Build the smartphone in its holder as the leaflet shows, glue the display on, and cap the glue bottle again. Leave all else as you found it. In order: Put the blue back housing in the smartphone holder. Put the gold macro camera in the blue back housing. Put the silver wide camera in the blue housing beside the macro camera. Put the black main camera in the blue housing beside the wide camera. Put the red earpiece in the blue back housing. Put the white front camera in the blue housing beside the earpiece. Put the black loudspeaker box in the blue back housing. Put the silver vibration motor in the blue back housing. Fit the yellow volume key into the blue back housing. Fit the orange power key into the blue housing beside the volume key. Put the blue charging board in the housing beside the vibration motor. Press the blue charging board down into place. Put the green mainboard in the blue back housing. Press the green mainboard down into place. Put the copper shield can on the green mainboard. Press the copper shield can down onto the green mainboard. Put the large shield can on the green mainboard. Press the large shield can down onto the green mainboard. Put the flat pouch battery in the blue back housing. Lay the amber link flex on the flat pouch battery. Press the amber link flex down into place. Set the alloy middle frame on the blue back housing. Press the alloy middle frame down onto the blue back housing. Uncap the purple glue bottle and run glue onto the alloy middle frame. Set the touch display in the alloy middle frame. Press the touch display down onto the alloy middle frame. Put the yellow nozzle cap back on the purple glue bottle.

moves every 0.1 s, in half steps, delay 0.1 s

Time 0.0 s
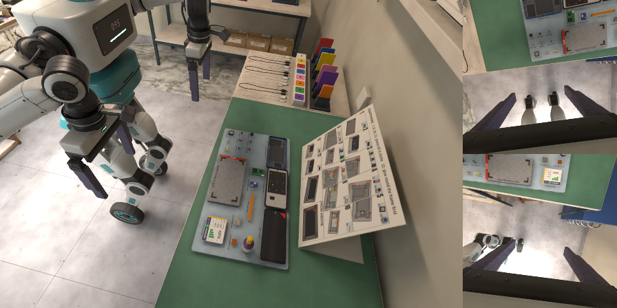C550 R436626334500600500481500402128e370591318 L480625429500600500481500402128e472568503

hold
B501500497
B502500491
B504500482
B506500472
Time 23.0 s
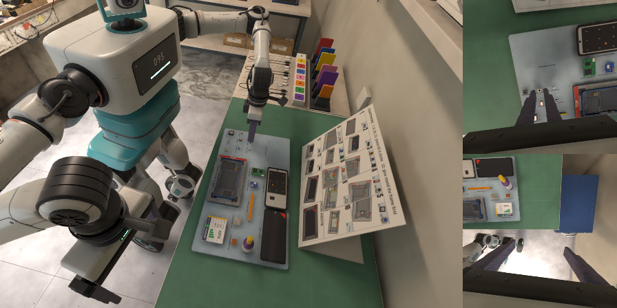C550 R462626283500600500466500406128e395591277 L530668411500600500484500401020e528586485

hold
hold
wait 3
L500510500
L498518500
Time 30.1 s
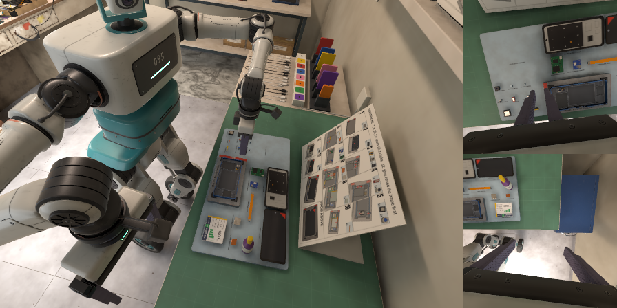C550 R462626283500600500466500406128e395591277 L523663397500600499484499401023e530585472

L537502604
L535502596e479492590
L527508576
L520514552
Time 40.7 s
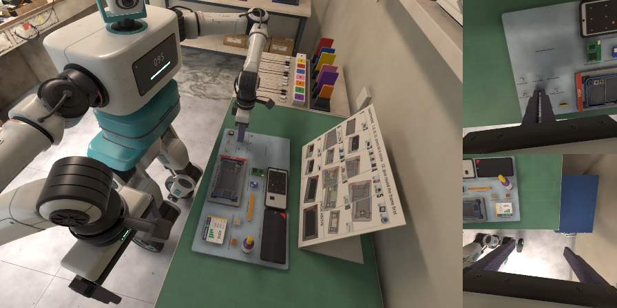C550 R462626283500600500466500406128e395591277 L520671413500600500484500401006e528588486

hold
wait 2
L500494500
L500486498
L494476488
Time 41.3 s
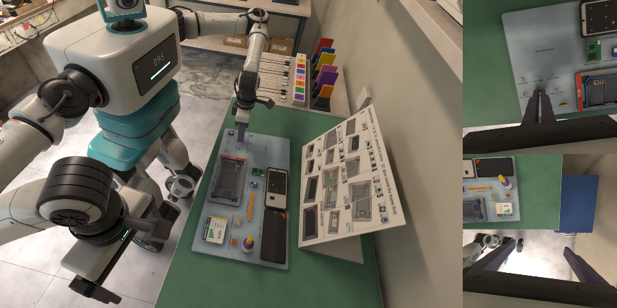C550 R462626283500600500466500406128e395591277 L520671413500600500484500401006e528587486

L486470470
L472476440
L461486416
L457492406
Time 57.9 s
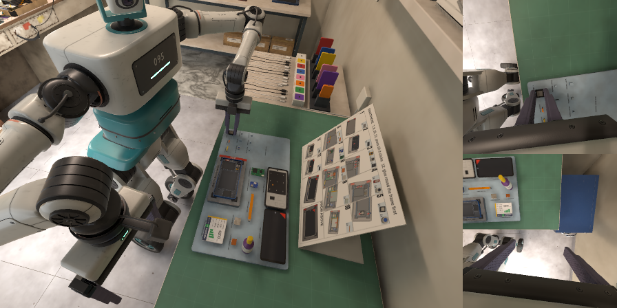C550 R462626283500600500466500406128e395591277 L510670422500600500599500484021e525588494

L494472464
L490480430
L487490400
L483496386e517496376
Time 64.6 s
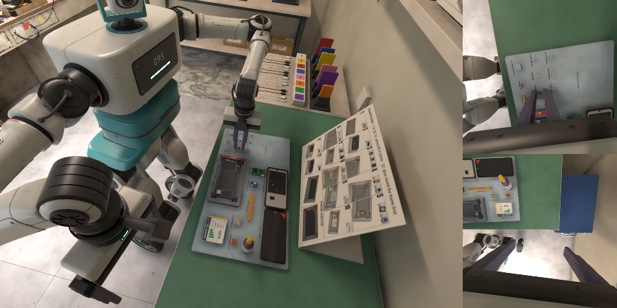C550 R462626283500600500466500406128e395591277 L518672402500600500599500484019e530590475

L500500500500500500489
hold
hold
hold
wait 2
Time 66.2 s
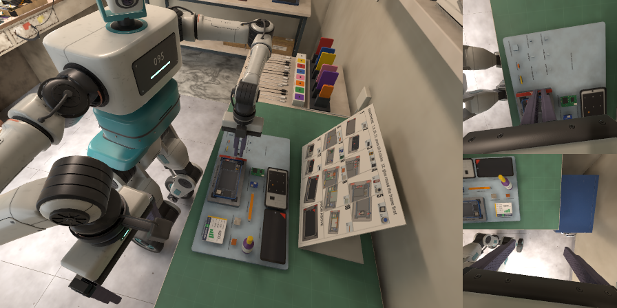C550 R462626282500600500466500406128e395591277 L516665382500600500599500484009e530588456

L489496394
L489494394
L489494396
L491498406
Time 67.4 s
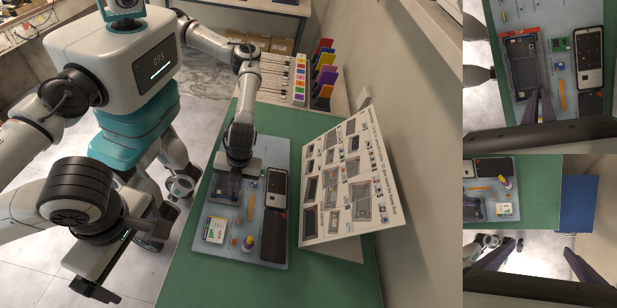C550 R462626283500600500466500406128e395591277 L513667347500600500599500484009e517591422

L500500500
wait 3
L500502500
L498504500
L498506500
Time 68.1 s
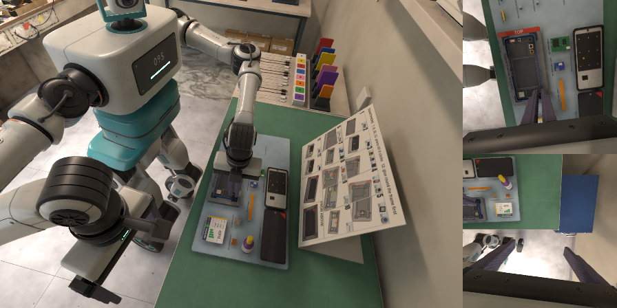C550 R462626283500600500466500406128e395591277 L513668347500600500599500484009e517592422

hold
L500502500
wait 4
L500500500500500500503
hold
hold
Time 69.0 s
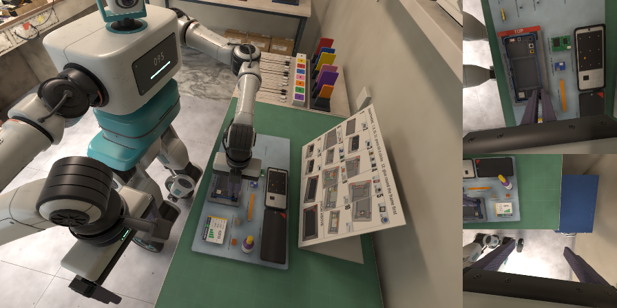C550 R462626283500600500466500406128e395591277 L512668347500600500599500484009e517592422

hold
hold
hold
hold
L500492500
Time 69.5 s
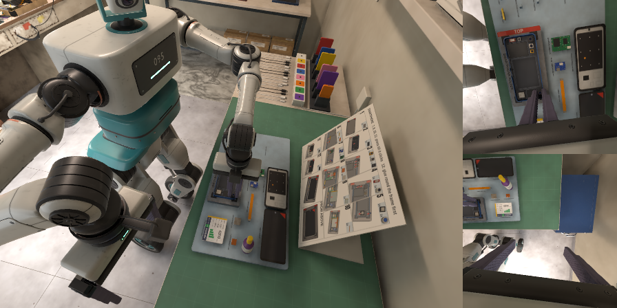C550 R462626283500600500466500406128e395591277 L512668347500600500599500484012e517592422

L500484504
L498476520
L496474544500500500505
L493484580
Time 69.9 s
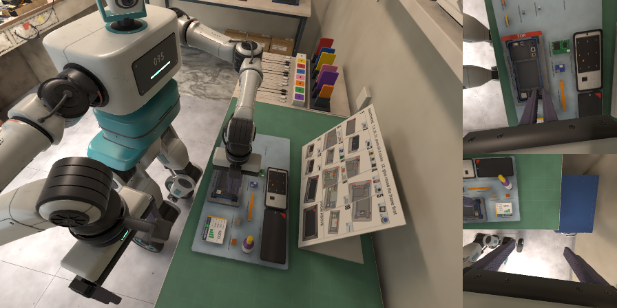C550 R462626282500600500466500406128e395591277 L512664352500600499599499484012e520589427

L489498610
L489504624
L487504624
L487504622e521486606
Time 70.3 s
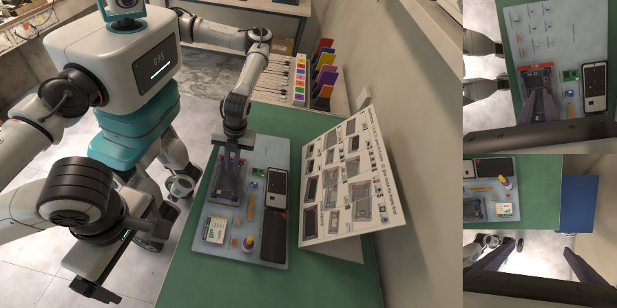C550 R462626283500600500466500406128e395591277 L509664377501600499599499484017e529588450

L489506618e515492602
L489510598504500502503e505500584
L492514570
L496520538
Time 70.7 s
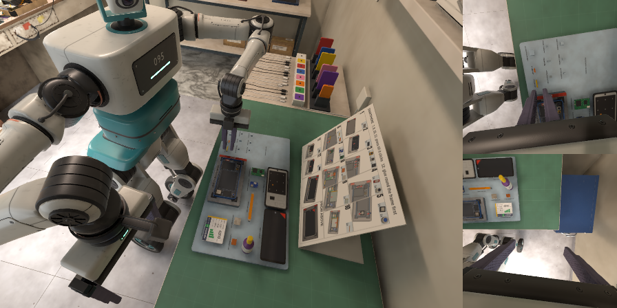C550 R462626283500600500466500406128e395592277 L507665398501600499599499484020e530587469

L498520514502500502494
L500512504
L500504502
L500500500500500500504
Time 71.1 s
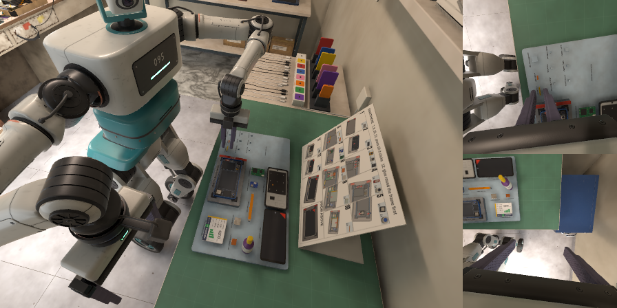C550 R462626282500600500466500406128e395592277 L506668400500600500599500484020e530588470

hold
L500500500
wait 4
L500492500
L500484496500500500486
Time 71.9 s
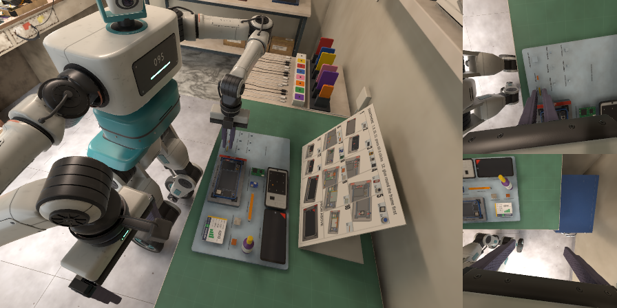C550 R462626283500600500466500406128e395592277 L506668400500600500599500484014e530588471

L502476480
L504474458
L507484422
L509496392
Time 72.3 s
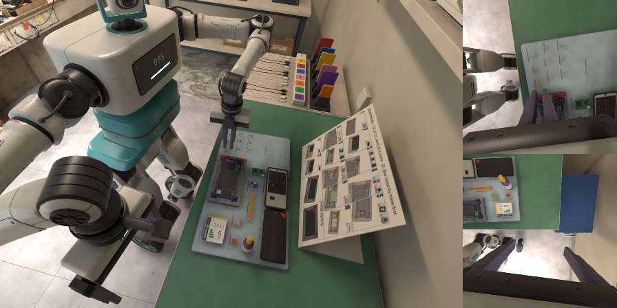C550 R462626283500600500466500406128e395592277 L507663390499600500599501484000e530586461

L509502378
L509502376
L509502380
L509504386
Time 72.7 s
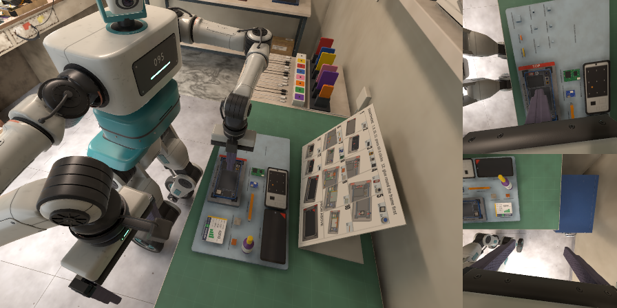C550 R462626283500600500466500406128e395592277 L510663364499600501599501484000e525588437

L509510406
L506514432
L504518462
L504520486
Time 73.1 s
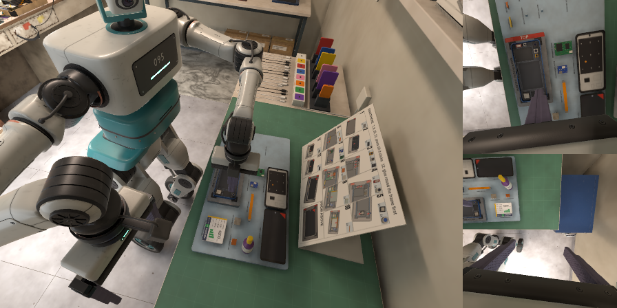C550 R462626282500600500466500406128e395592277 L511666349499600501599501484000e517591423

L504516496
L502512498
L500508500
L500506502
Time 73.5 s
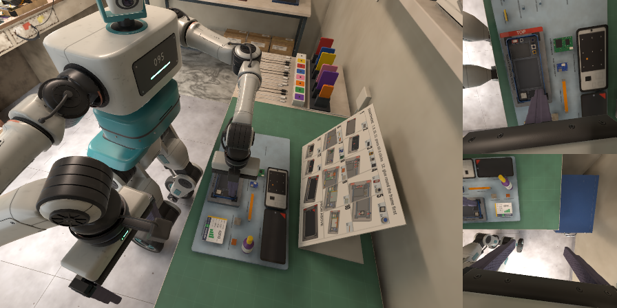C550 R462626282500600500466500406128e395592277 L511669348500600500599500484000e517592423

L500504502
hold
L502502500
hold
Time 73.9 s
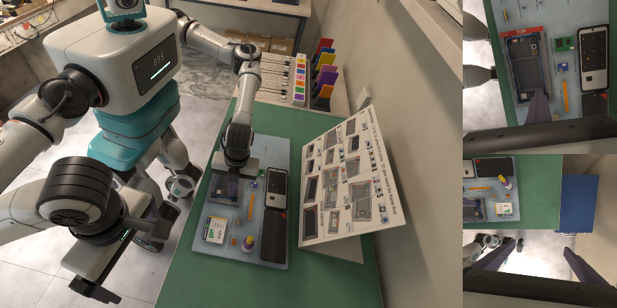C550 R462626283500600500466500406128e395592277 L511669348500600500599500484000e517592423

L502502500
L502502500
L502502500
L502502500
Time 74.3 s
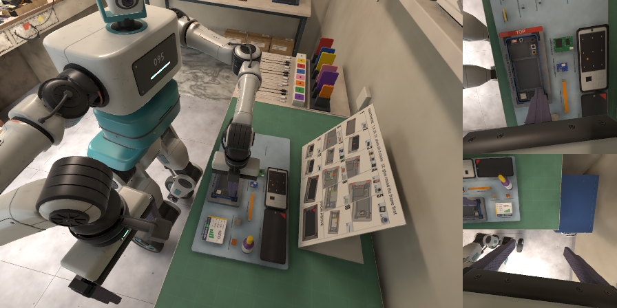C550 R462626282500600500466500406128e395592277 L512669348500600500599500484000e517592423

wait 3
L498498500
L498496500
L498496500
L498498500
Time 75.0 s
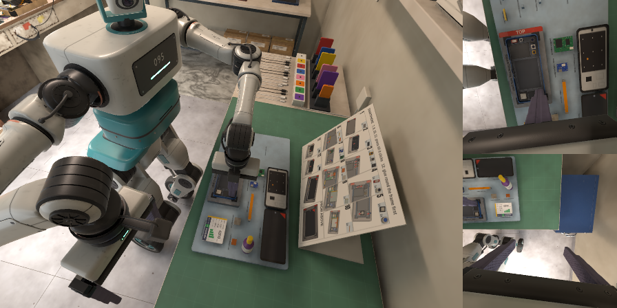C550 R462626283500600500466500406128e395592277 L511669348500600500599500484000e517592423

hold
hold
L500492500
L500482504
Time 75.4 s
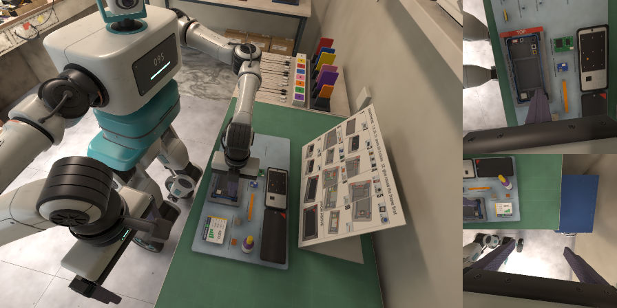C550 R462626283500600500466500406128e395592277 L511668348500600500599500484000e517592423

L498476520
L496474542500500500514
L495484576
L493496608
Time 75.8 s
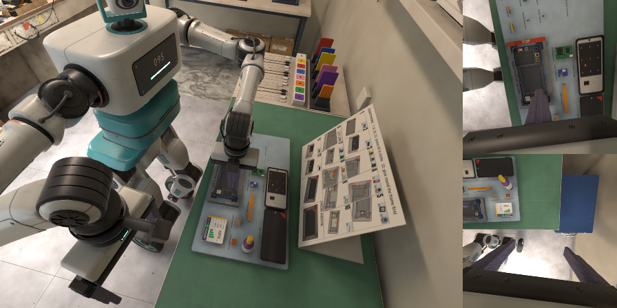C550 R462626282500600500466500406128e395592277 L510663358500600499599500484000e523588432

L491504622
L489504624
L489504620
L491504614
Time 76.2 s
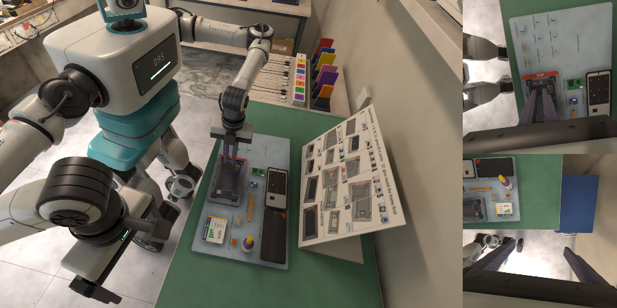C550 R462626283500600500466500406128e395592277 L508664384500600499599499484014e530587456

L493510594e505494580
L494516568
L496520538
L500520516
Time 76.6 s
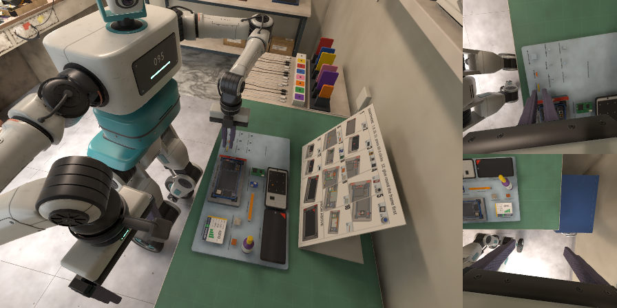C550 R462626283500600500466500406128e395591277 L506667400500600499599500484014e530587470

L500512504
hold
hold
hold
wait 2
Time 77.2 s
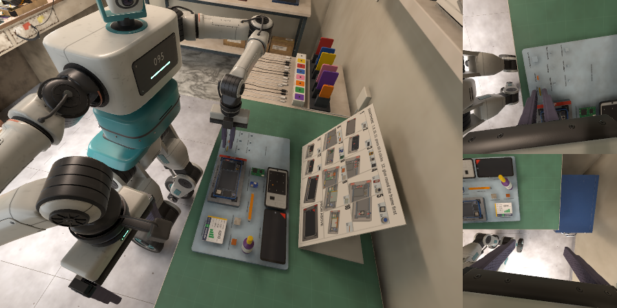C550 R462626283500600500466500406128e395591277 L506668400500600500599500484014e530588470

hold
L500510498
L500518498
L500518500
L500512500
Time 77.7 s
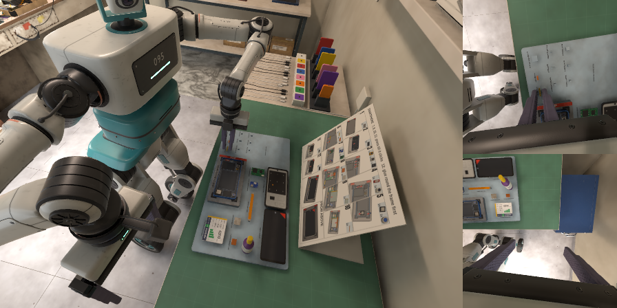C550 R462626282500600500466500406128e395591277 L506671400500600500599500484014e530590470

hold
hold
hold
L500500500500500500497
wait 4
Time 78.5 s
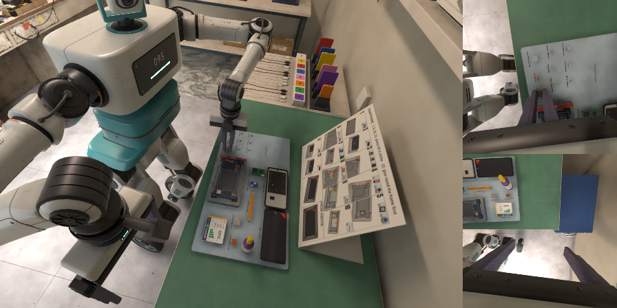C550 R462626283500600500466500406128e395591277 L506672400500600500599500484011e530590470

L500500500500500500497
hold
L500500500500500500497
hold
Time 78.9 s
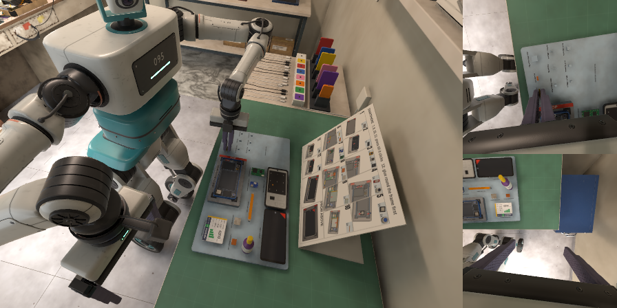C550 R462626283500600500466500406128e395591277 L506672400500600500599500484003e530590470

hold
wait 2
L500494500500500500508
L500486498
L498476488
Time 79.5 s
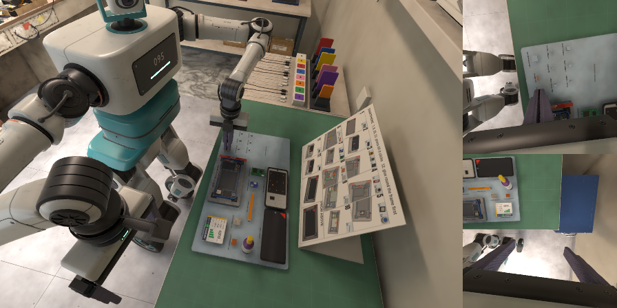C550 R462626283500600500466500406128e395591277 L506670400500600500599500484003e530589470

L492470472
L486476442
L479486414
L477492406
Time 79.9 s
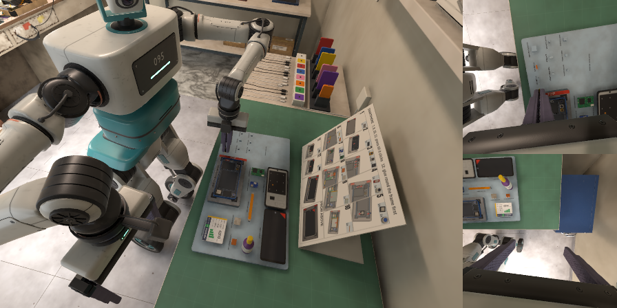C550 R462626283500600500466500406128e395591277 L504665388499600500599501484004e530588457

L479494414
L482502434
L488510456
L496514476
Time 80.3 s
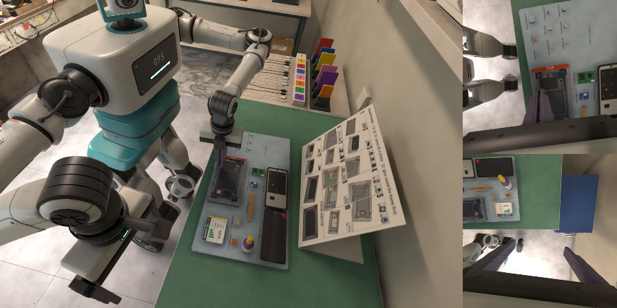C550 R462626282500600500466500406128e395591277 L500666373500600501599500484004e527589442

L498514492
hold
L500504500
hold
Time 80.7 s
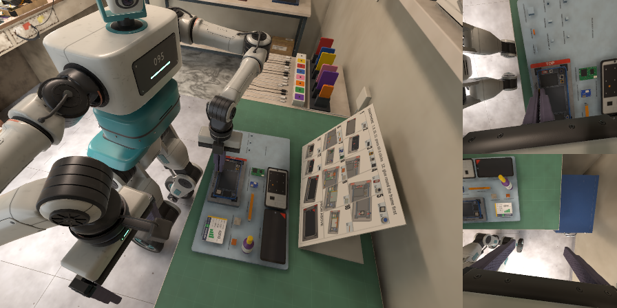C550 R462626283500600500466500406128e395591277 L500667372500600500599500484004e526590441

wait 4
L500502500
L500506500
L500506500
L500506500
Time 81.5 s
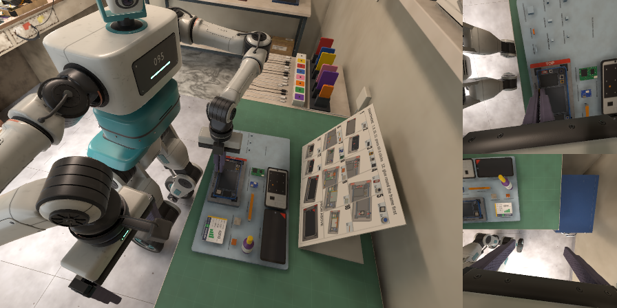C550 R462626283500600500466500406128e395591277 L500668372500600500599500484004e526590441

hold
hold
hold
hold
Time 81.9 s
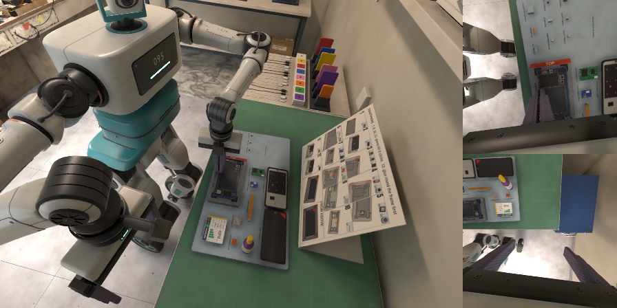C550 R462626283500600500466500406128e395591277 L500668372500600500599500484004e526591441

hold
L500504500
L500502500
hold
L502502500
hold
hold
L500504500
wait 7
L500502500
L500498500
hold
L502498502
hold
L500500500
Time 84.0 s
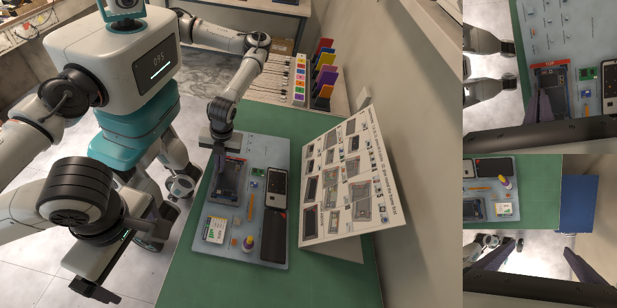C550 R462626283500600500466500406128e395591277 L500668372500600500599500484004e526590442

L498504498
L498506498
L500504500
L500502500
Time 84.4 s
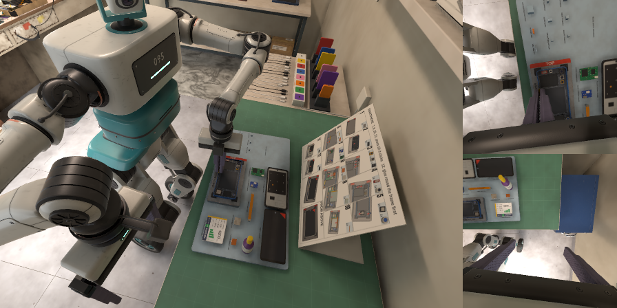C550 R462626282500600500466500406128e395591277 L500669372500600500599500484004e526591441

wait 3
L500500500500500500515
L500500500500500500505
hold
hold
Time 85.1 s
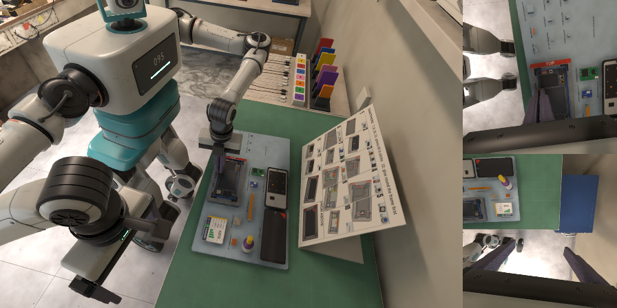C550 R462626283500600500466500406128e395591277 L500669372500600500599500484018e526591441

L500500500500500500497
L500500500500500500497
hold
hold
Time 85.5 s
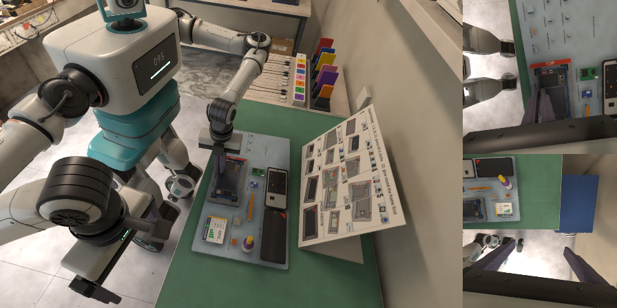C550 R462626283500600500466500406128e395591277 L500669372500600500599500484007e526591441

hold
hold
L500500500500500500497
hold
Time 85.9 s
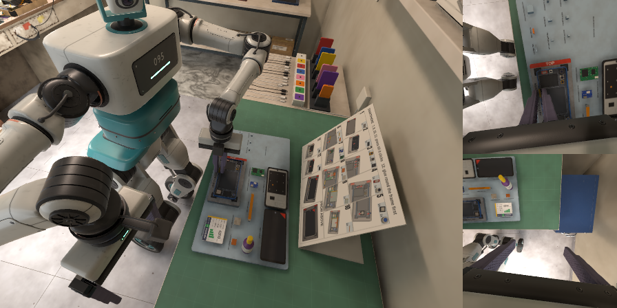C550 R462626283500600500466500406128e395591277 L500669372500600500599500484007e526591441

hold
L500492500
L502484504
L506476520
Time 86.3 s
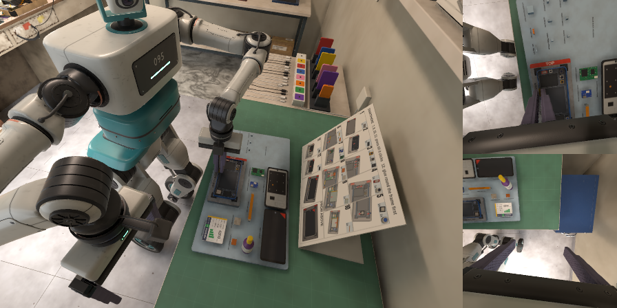C550 R462626282500600500466500406128e395591277 L500667372500600500599500484007e526590442

L510474542500500500507
L517484576
L525498604e519486606
L527504616
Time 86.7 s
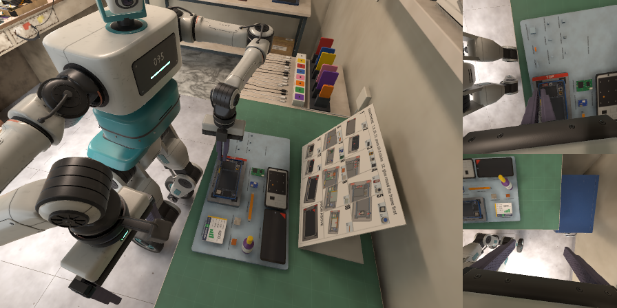C550 R462626282500600500466500406128e395591277 L503664387500600499599500484011e530587458

L525504614
L521508592
L516514566
L508520536
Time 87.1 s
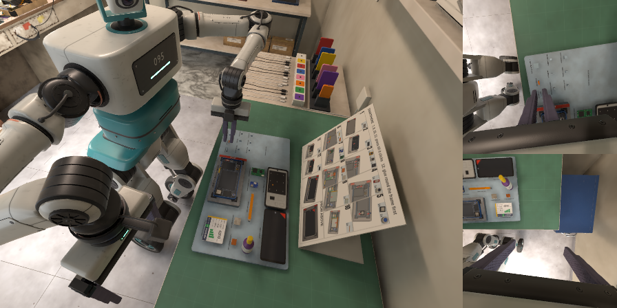C550 R462626283500600500466500406128e395591277 L508665408500600499599500484014e529587480

L502520514
L500512504
L502504502
hold
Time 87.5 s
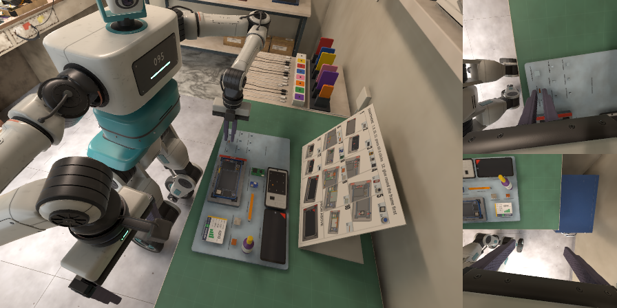C550 R462626283500600500466500406128e395591277 L508668410500600500599500484014e529588481

hold
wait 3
L500510500
L498518502
L498516502
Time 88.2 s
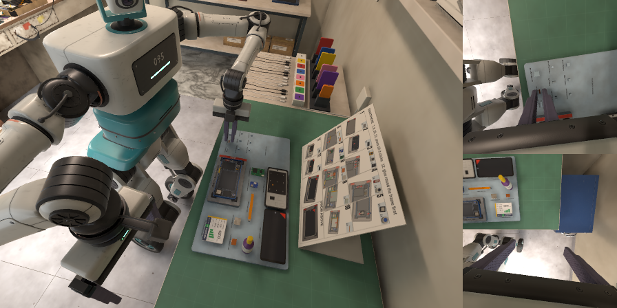C550 R462626283500600500466500406128e395591277 L508670410500600500599500484014e529589481

L500510500
L502506500
hold
L500500500
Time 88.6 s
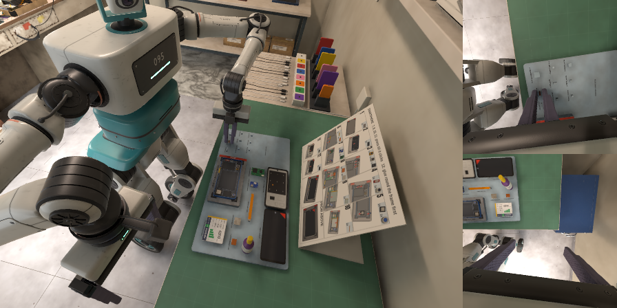C550 R462626283500600500466500406128e395591277 L508672410500600500599500484014e529590481

L500500500500500500497
hold
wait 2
L500500500500500500497
hold
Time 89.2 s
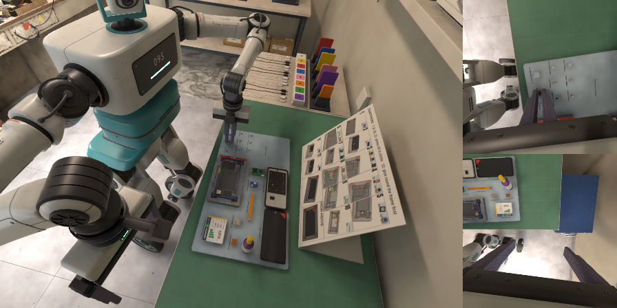C550 R462626283500600500466500406128e395591277 L508672410500600500599500484006e529590481

L500500500500500500497
hold
hold
hold
L500494500
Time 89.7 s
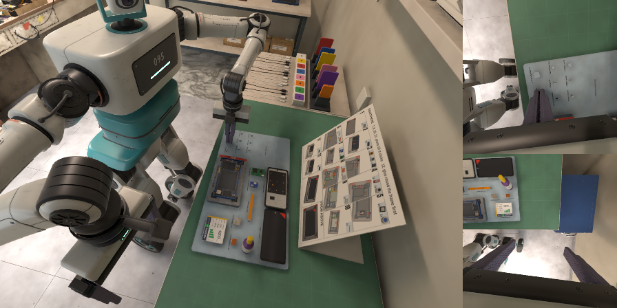C550 R462626283500600500466500406128e395591277 L508672410500600500599500484003e529590481

L498484498500500500508
L496476484
L492472466
L486478434
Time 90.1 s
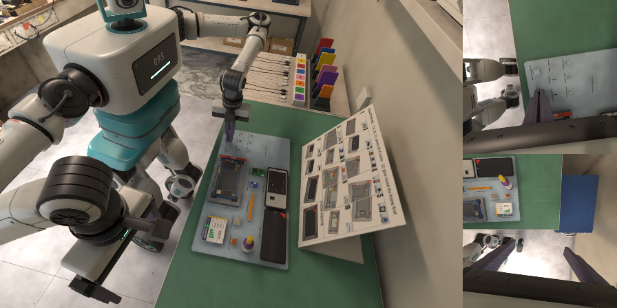C550 R462626283500600500466500406128e395591277 L507667406500600500599500484003e529588477

L481488404e507492396
L475494392
L475494392
L477494396
